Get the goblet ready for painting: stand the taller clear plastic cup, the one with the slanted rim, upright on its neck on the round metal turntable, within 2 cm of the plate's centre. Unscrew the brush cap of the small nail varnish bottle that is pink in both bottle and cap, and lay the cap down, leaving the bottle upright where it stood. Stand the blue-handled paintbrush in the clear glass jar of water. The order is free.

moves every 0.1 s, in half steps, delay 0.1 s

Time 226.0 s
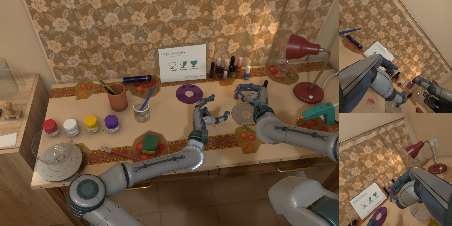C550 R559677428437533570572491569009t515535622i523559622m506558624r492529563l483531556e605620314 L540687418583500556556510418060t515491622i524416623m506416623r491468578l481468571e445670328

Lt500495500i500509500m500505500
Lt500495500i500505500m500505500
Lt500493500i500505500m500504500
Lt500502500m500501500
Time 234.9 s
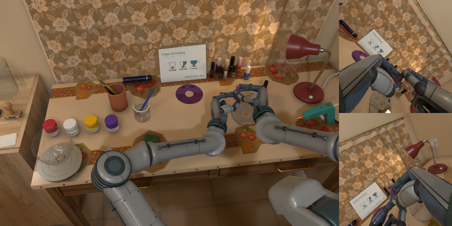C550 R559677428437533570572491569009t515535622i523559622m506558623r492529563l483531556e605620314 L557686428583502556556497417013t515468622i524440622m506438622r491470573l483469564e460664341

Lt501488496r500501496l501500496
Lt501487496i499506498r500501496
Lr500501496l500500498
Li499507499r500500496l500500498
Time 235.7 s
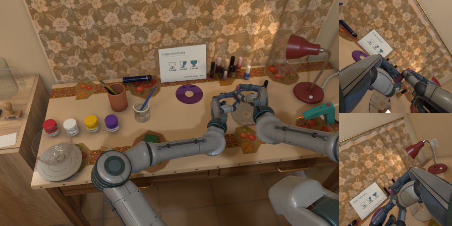C550 R559677428437533570571491569009t515535622i523559622m506558623r492529563l483531556e605620314 L557686428583502556556497417013t515467622i524441622m506439622r492472566l483469557e460664341

Lt501485495m500506498
R500502500e511502507
R500506500e517502511 Lr500499498
hold
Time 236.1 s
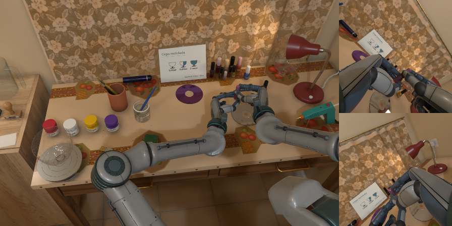C550 R559677428437533570572491569008t515535622i523559622m506558623r492529563l483531556e606620314 L557686428583502556556497417012t515467622i524440622m506438623r492472565l483469556e460664341

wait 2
Rt500510497i499496499m500493498 L500498500
Rt500512496m500493497
Rt500513496i499495499m500492497
Rt500513495i499494498m500491496
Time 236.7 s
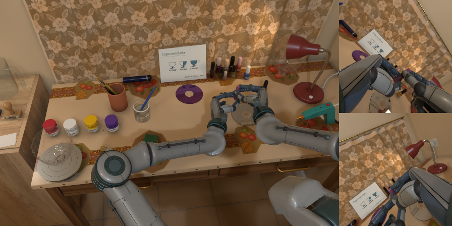C550 R559677428437533570572491569008t515535622i523559622m506559624r492529563l483531556e608620315 L557687428583502556556497417012t515467622i524440622m506438623r492471564l483469556e460664342

hold
R500502500m499491496
R500506500e509502507
R500508500e515504512
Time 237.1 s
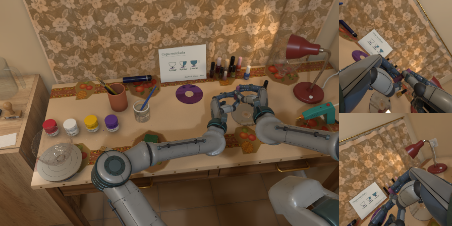C550 R559677428437533570571491569008t515536622i523559622m507558624r492529563l483531556e608620315 L557686428583502556556497417012t514467622i524440622m506438623r492471564l483469556e460664342

Re509504507
hold
hold
Lt504486495i498508498m499508497
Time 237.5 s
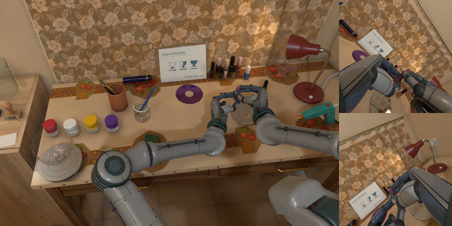C550 R559678428437533570572491569008t516536622i523559622m506558624r492529563l483531556e610621316 L557687428583502556556497417012t514467622i524440622m506438623r492471564l483469556e460664342

hold
hold
hold
hold
R500510500
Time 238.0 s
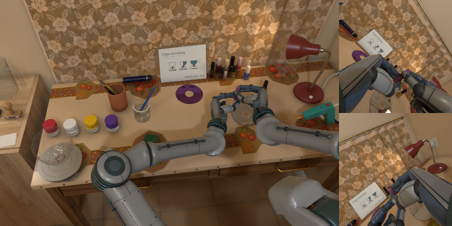C550 R559678428437533570572491569008t516536622i523559622m506558624r492529563l483531556e610621316 L557687428583502556556497417012t514467622i523441622m506438623r492471564l483469556e460664341

R500514500e509504514
Rt498512496
hold
hold
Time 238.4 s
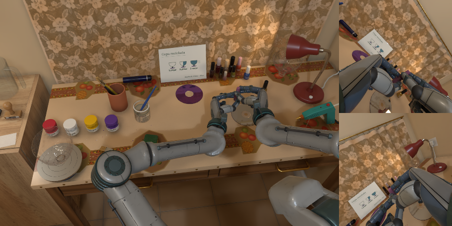C550 R559679428437533570572491569008t516536622i523560622m506558624r492529563l483531556e611621318 L557687428583502556556497417011t514466621i523442622m506439622r492471564l483469556e460664341

R496500499 Lt504491497i500504499m500504498
R498496501e512502504
Lt503491497
Lm500505498
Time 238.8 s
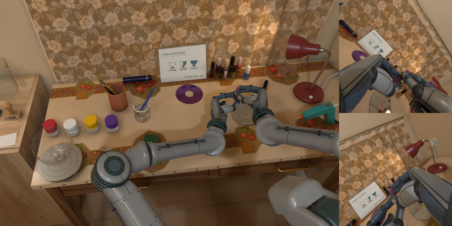C550 R559678428437533570572491569008t515536622i523559622m506558624r492529563l483531556e612621318 L557686428583501556556497417011t515466622i523441622m506439622r492471564l483469556e460664341

hold
hold
R498502501 Lt503485495i499508498m500508497l501500502
Lt503480492i499511497m500511496
Lt503479491m500511495l501500501
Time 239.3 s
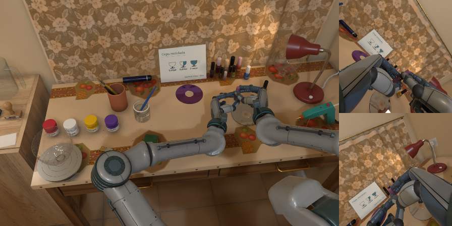C550 R559678428437533570572491569008t515536622i523559622m506558624r492529563l483531556e613621318 L557686428583502556556497417011t515466622i523441622m506439622r492471564l483469556e460664341

Lt503478491i498512496m499512495
Lt504475489i498513496m499513494
Lt503477490i498512496m499512494
R498500501 Lt503479491m499512495
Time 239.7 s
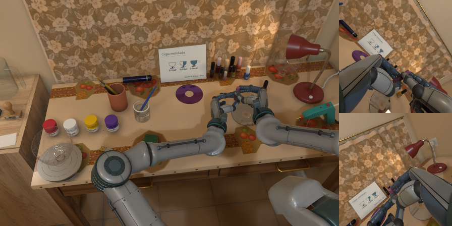C550 R559678428437533570572491569008t515536622i523559622m506559624r492529563l483531556e613621318 L557686428583502556556497417010t515466622i523442622m506439623r492471564l483469557e460664341

R498494501 Lt504476489i498513496m499513494
R499490503e513502502 Lt504472487i497514495m499515493
R499490503 Lt504470485i497516495m499516492
Rt500511496i500496499m500492496
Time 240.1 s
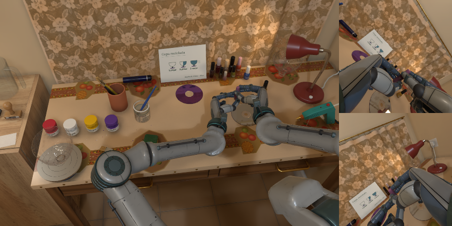C550 R559677428437534570571491569008t514536622i523559622m506558624r492529563l483531556e614622318 L557686428583501556556497417009t516466622i524442622m507440622r492471564l483469557e460664341

Rt500512495m499491496
Rt501513495
hold
R500492500m500491496
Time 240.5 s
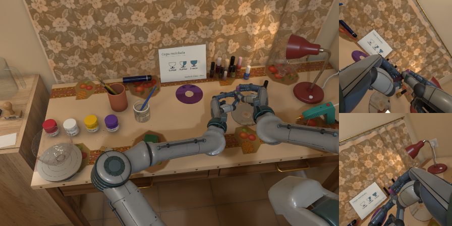C550 R559677428437534570572491569008t513535622i524558622m506558623r492529563l483531556e614622318 L557686428583501556556497417009t517465622i524443622m507440622r492471564l483469557e460664341

R498484501e515500499
hold
R501492502t504513495i499496499
Lt501469484m498513493
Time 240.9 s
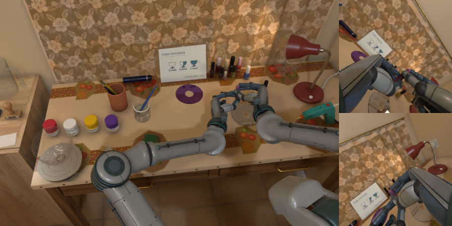C550 R559675428437534570572491569008t512535622i524558622m506558623r492529563l483531556e616622318 L557685428583501556556497417009t518466622i525443622m507441622r492471564l483469557e460664341

hold
Rt506514495 Lt500473486i496513495m499512494
Rt504507498i500498499m500496498 Lt499479490i497510497m500508496
Rt503500501i500502501r499501501l501500503 Lt497483493i499508497m500506497
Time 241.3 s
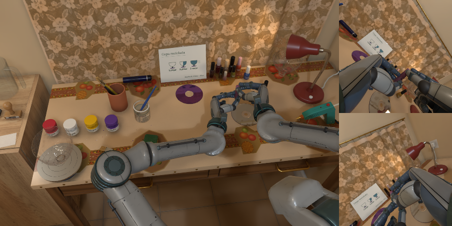C550 R559674428437533570572491569000t514541620i523556621m506555622r492529563l483531556e616622318 L557686428583501556556497417008t518465622i524442622m506442622r492471564l483469557e460664341

Rt501501500m500499500r499501503l501500505 Lt497486495i500507498m499504498
Rr499500504l501500505 Lt496489496i500506499m499503499
Rr500500503l501500504 Lt496490497i499505499
Lt496491497m500503499
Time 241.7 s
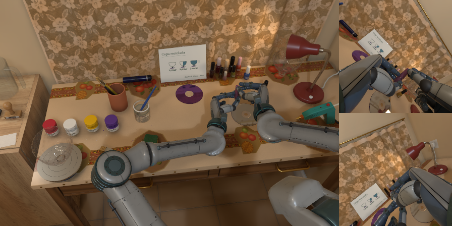C550 R559674428437533570572491569000t515542620i523558622m506553621r492529567l483531560e616622318 L557686428583502556556497417010t517466622i524441622m506441622r492471564l483469557e460664341

Rl500500502 Lt496493497i499504499m500503499
Rt500497500i501503500m500504500r500500502l500500502
Rt500489501i501508501m501511501r499501503l500501505 Lt496494498i500504499m500502499
Rt500484502i501511501m501516502 Ll500500502
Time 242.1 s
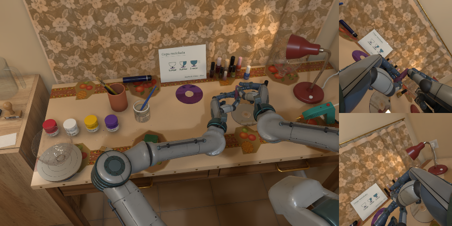C550 R559674428437533570572491569000t515542620i523558622m506554621r492529570l482530562e616622318 L557686428583502556556497417011t516466622i523441622m506440622r492471564l483469557e460664341

Rt500484502i500509500r500501503 Lr500499499
Ri500505500r500501503l500501502 Lt499495499i500502500r500499500l501500503
Rt500496501r500501503l500501502 Lt501496499i500499500r500500501l501500504
Rr500501503l500501502 Lr499500502l501500504
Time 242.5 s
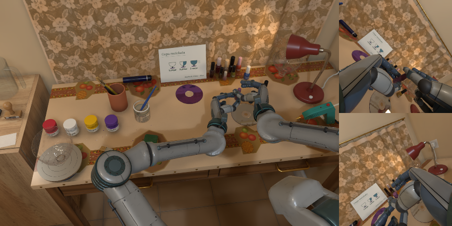C550 R559675428437533570572491569029t515525622i524569623m507569623r492531574l482531566e616622318 L557686428583502556556497417011t513467622i524443622m507439623r492471565l483469558e460664341

Rt500501500r500500502l500501502 Lr499500502
Rr500500502l500501504 Li500501500l500500503
Rl500500503
Rl500500501
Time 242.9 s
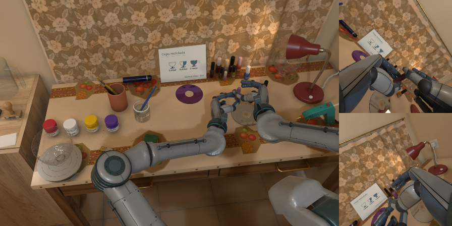C550 R559675428437533570572491569030t515525622i524570623m507570623r492532578l482532569e616622318 L557686428583502556556497417011t514467622i524442622m507439623r492471569l483469561e460664341

Rl500500501
Lt501495499r500499500l501500502
hold
hold
R500504500504498505500
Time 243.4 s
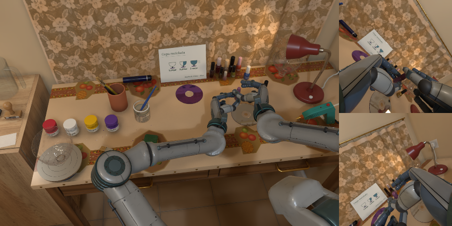C550 R559675428437533570572491569030t515525622i524570623m507570623r492532578l482532571e616622318 L557686428583502556556497417011t514467622i524442622m507439623r492470570l482469562e460664341

R501508497510498509500
R501514497515498514500
R501514497519498517500
R501516497521498518500 Lt502495498r500501499
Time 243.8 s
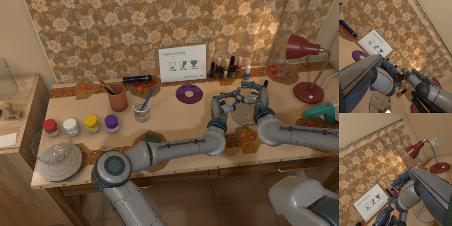C550 R559676428434525571571491570030t515525622i524570623m507570623r492532578l482532571e618623322 L557686428583502556556497417011t514466622i524442622m507439623r492470570l483469563e460664341

R501514497521498518500
R499512498516496516500
R499508498510498511500
R499504498506500506500
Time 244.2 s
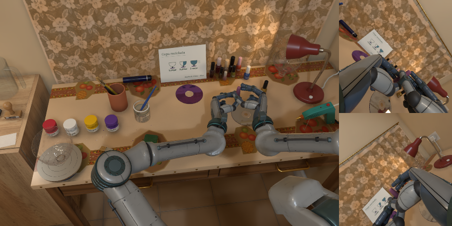C550 R559678428430506572571490570030t515525622i524570623m507570623r492532578l482532571e619627329 L557686428583502556556497417011t515466622i524441622m507439623r492470570l483470563e460664341

hold
hold
hold
R501498504489500498500t500505500i500494500m499494500
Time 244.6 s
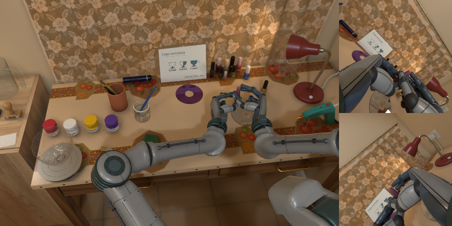C550 R559679427430502572571490570030t515525622i524570623m507570623r492532578l482532571e618627330 L557686428583502556556497417011t515466622i524441622m507439623r492470570l483470563e460664341

R501498508480500496500
R501498504484498497500t500505500i500493499m500494499
R500500500t500504500i500493499m500494500
Rt500504500m500495500
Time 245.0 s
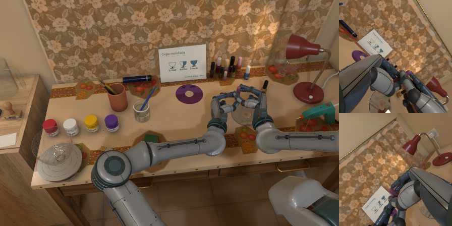C550 R559679428430510571571496571019t515530622i524564623m506564623r492532578l482532571e621627328 L557686428583502556556497417011t515466622i524441622m507439623r492470570l483470563e460664341

Rt500504500m500500499
Rt500505500i500497499m500501499
Rt500499500i500495499
Rt500503499i499498500m500497500r500500499l501500500
